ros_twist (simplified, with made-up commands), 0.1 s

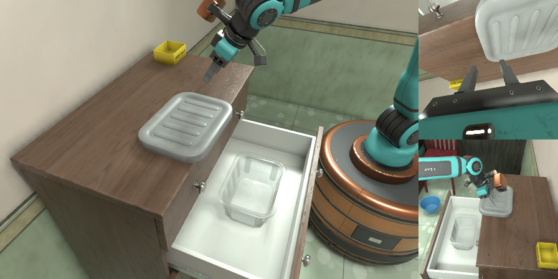R 795 -155 435, 34 -37 -87, 74 67 0, 50. Camera 1083 500 816, -30 -69 -66, -92 39 1

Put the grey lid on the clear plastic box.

twist: {linear: {x: 0.003, y: -0.015, z: -0.078}, angular: {x: 0.00, y: 0.00, z: 0.00}}
gripper: {position: 0.050}
